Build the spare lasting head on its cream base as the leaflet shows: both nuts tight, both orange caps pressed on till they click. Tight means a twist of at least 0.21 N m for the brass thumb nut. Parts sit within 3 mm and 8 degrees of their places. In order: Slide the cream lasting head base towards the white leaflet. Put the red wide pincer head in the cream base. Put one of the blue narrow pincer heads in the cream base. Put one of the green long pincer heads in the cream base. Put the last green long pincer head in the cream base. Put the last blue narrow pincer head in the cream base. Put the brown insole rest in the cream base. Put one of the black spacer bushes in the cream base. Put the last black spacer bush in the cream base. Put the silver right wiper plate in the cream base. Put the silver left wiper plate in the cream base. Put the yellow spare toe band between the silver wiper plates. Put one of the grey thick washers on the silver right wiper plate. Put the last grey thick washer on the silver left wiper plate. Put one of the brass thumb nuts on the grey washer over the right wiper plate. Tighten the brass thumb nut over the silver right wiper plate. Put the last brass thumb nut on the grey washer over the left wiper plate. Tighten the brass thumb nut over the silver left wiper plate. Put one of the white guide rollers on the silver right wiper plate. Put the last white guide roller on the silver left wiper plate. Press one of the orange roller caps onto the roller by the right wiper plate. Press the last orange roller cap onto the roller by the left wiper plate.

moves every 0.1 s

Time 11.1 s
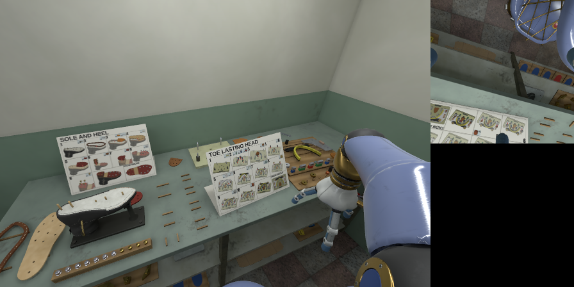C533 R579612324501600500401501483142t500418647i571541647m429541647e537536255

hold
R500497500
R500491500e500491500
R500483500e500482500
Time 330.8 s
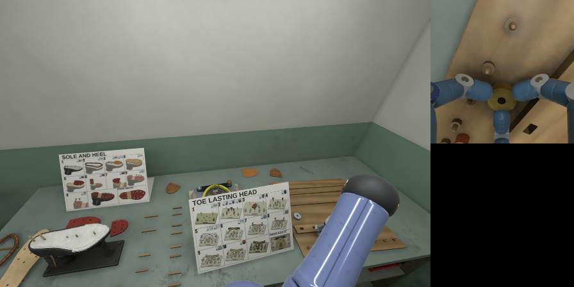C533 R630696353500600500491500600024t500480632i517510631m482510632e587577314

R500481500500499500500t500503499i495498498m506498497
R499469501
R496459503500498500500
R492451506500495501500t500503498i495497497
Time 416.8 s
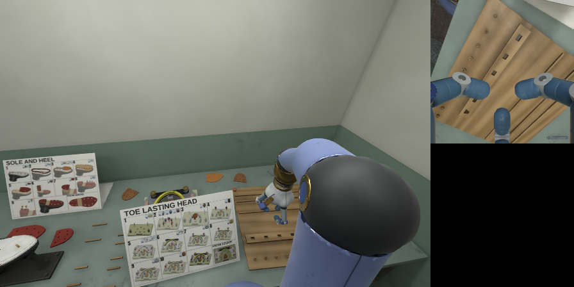C533 R556641347499600500484499599029t500477632i520512632m480511632e538537281

R550526491500506499500
R550526491500506499500
R549526491500507499500
R547527491500506499500
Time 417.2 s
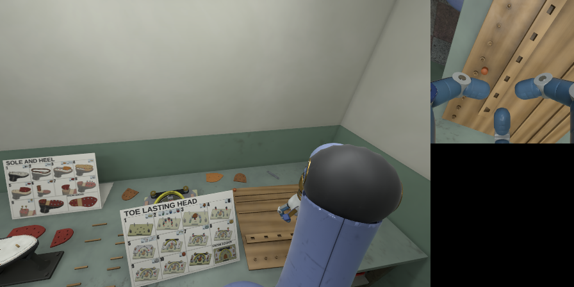C533 R579653343499600500494500600029t500477632i520512632m480511632e544540290

R543529492500506499500
R534532494500505499500
R525536496
R514537498501501499500
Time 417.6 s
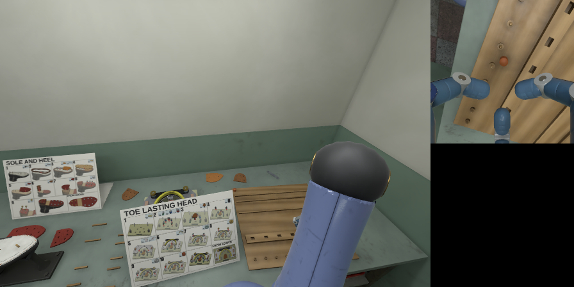C533 R594667340500600499501501600030t500477632i520512632m480511632e553546301

R506535500
R501534500
R500533501
R500529500500501500500
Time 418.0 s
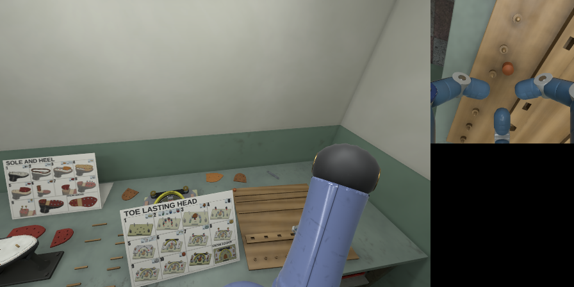C533 R596681340500600500501500600030t500477632i520512632m480511632e559553308

R499525500
R499514500
R500505500
hold
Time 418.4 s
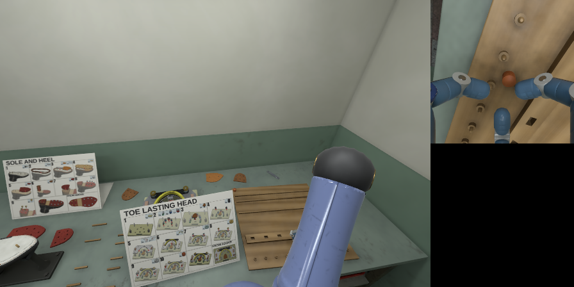C533 R596688340500600500502500600030t500477632i520512632m480511632e562557312

hold
R498508504
R496517507500499500500
R497521506
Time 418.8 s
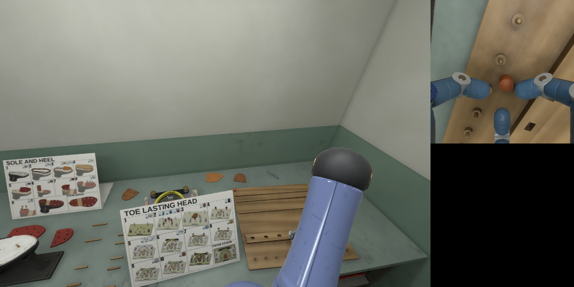C533 R595692341500600500502500600030t500477632i520512632m480511632e563559315

R499518503
R500511500
hold
hold
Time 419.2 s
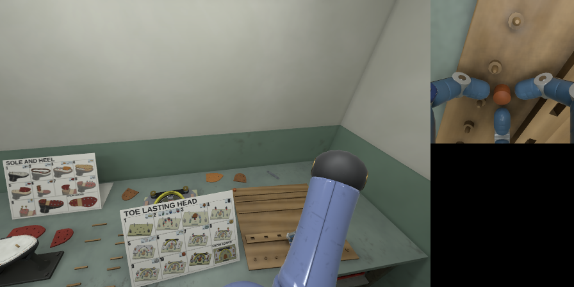C533 R595697342500600500501500600030t500477632i520512632m480511632e566562317

Rt500503500i498499500m502499500
R500500500t500505500i496497500m504498500
Rt500505500m504498500
Rt500504500i496497500m504498500
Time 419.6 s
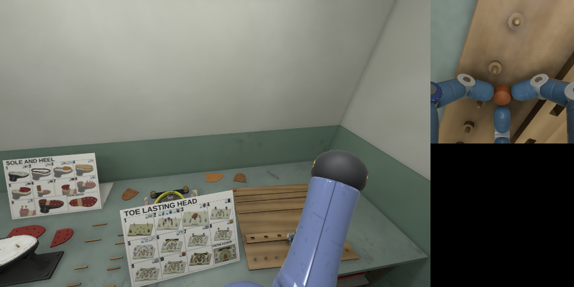C533 R595697342500600500501500600022t500481632i517510632m483510632e566562317

Rt500503500i496498500m504498500
Rt500503500i496498500m504498500
Rt500504500i496498500m504498500
Rt500499500i499500500m501500500
Rt500501498i497498497m503498497
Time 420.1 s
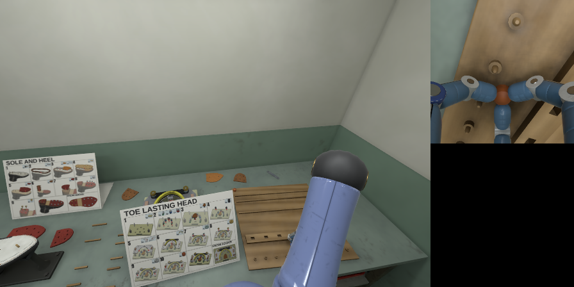C533 R595697342500600500501500600015t500485633i513508633m487508633e566562317

Rt500504497i493496495m507496495
Rt500506496i491495494m509495494
hold
Rm507496495
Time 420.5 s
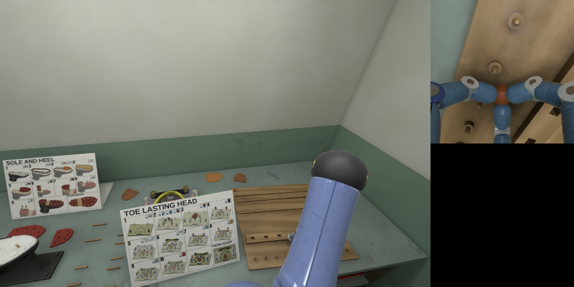C533 R595697342500600500501500600012t500485632i512507632m488507632e566562317

Ri493496495
hold
hold
R500491500
R499480501
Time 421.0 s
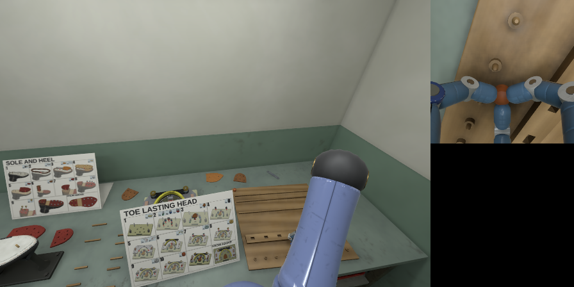C533 R595696342500600500501500600012t500485632i512507631m488507632e565561316

R496467505
R492458511500501500500
R484458521500503500500
R476465531500504500500
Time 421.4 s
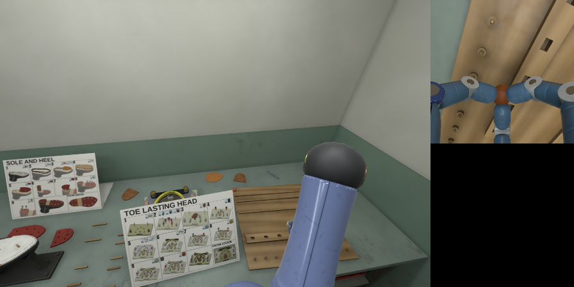C533 R590678348500600501504499600012t500485632i512507631m488507632e556553311

R470475539499504500500
R467483544499504500500
R466491545500504500500
R465496546500504500500
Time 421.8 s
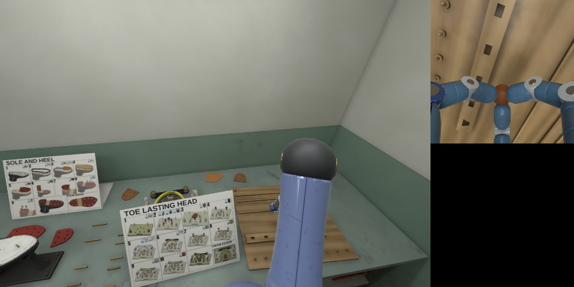C533 R578672364501600500509500600012t500485632i512506631m488507632e546553314

R464499545500505501500
R462500544501505501500
R460500541501505500500i493497496m507495494
R456500537501505500500
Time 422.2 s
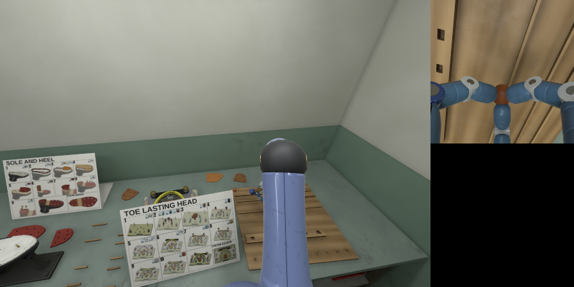C533 R560672384500600500517500599012t500485632i512506631m488507632e538559322

R452500532501505500500
R450500527501505500500
R447500520500505500500
R445500515500505500500
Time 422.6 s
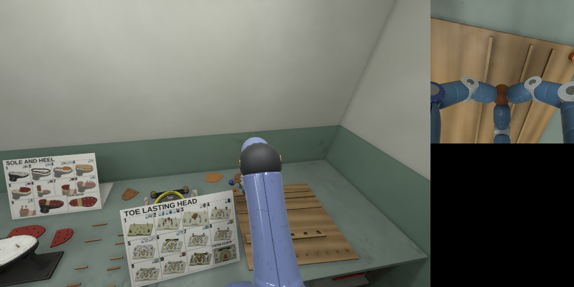C533 R539672394501600499524501597012t500485632i512506631m488507632e527564327

R443500508501505500500
R443500503501505501500
R444500497500505501500
R445500493500505500500
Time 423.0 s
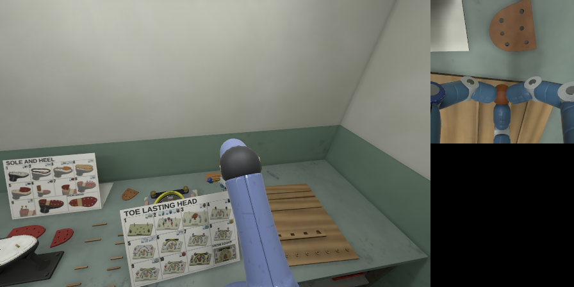C533 R515672394500600500532500595012t500485632i512506631m488507632e516566326

R444500490500505500500
R445500489500504500500
R447501489500504501500
R449503489500504501500
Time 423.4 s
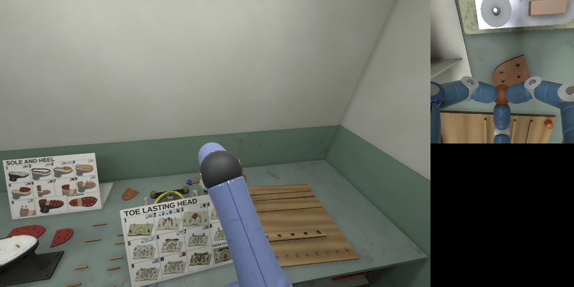C533 R493673390500600500538500593012t500485632i512506631m488507632e505567322

R453505490500504500500
R457508491500503500500
R467511493500502500500
R479512496500502501500
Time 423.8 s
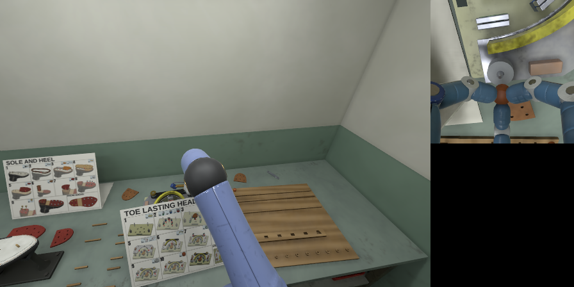C533 R477676387501600500541500591012t500485632i512506631m488507632e496570320

R490509498
Ri494496497m507495494
hold
hold
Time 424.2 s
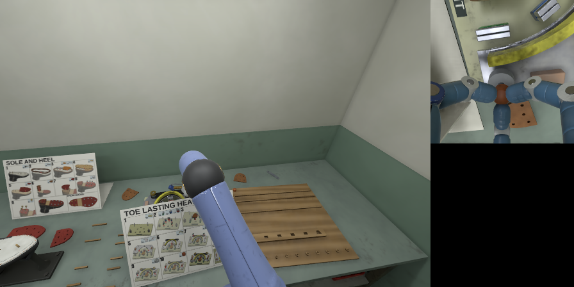C533 R475678387500600500542500591012t500485632i512506632m488507632e495572321

hold
R501500499
R502501498
R501503499
R501505500
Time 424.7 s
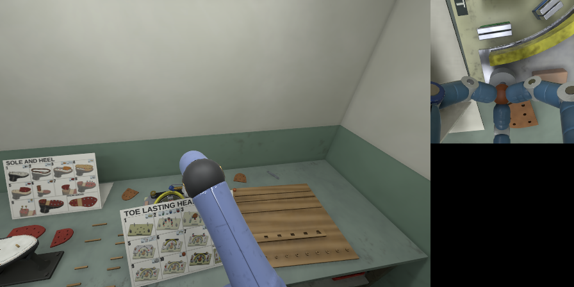C533 R475679386499600500542500591012t500485632i512506632m488507632e495571321

R500506500
R500505500
R500505500
R501504500
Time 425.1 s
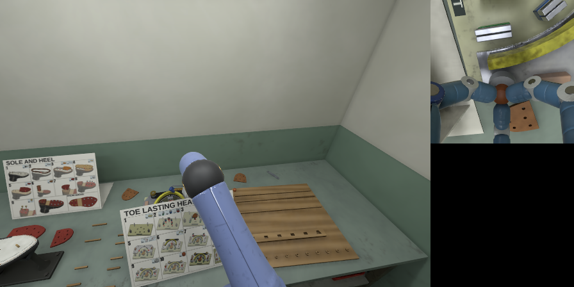C533 R475681386500600500542500591012t500485632i512506632m488506632e495573321

hold
R500500500
hold
hold
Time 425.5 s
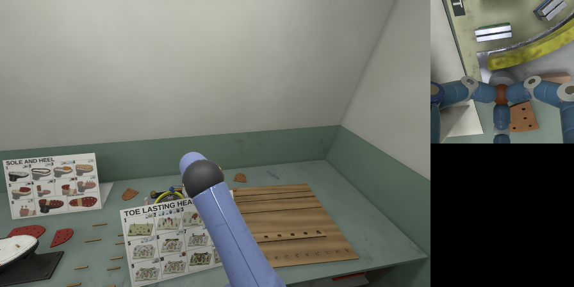C533 R475681386499600500542500591012t500485632i512506632m488506631e495573321

hold
R501500500
hold
R501501500t500509495i490495493m510492492
R501503500t500512492i486493489m514490488
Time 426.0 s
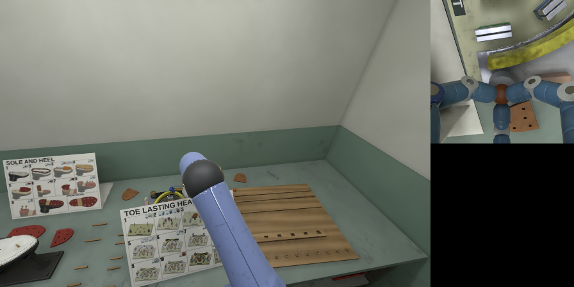C533 R475681386499600500542500591012t500485632i512506632m488506631e495572321

R501505500
R501507500
R501508500500500499500
hold
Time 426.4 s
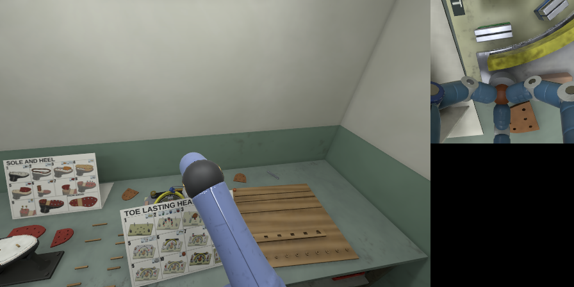C533 R475681387500600500542500591012t500485631i512506631m488507631e494573322

R500500501500500500500
Ri484492488m516491488
hold
R501501500
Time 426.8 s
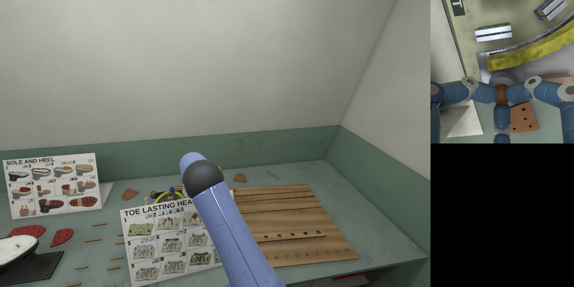C533 R475681386500600500542500591012t500485631i512506632m488507632e495573322

hold
hold
R500500500
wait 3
Rt500508495i488493491m512493491
Rt500503498i495498497m505497497
Rt500499500i501500500m499500500
Rt500498500i501501500m499501500
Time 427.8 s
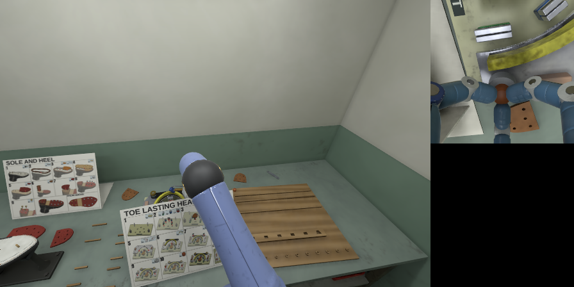C533 R475681386500600500542500591012t500485631i512506632m488507632e495573321

Rt500497500i502501500m498501500
Rt500497500i502501500m497501500
Rt500496500i505503500m495503500
Rt500497501i505504501
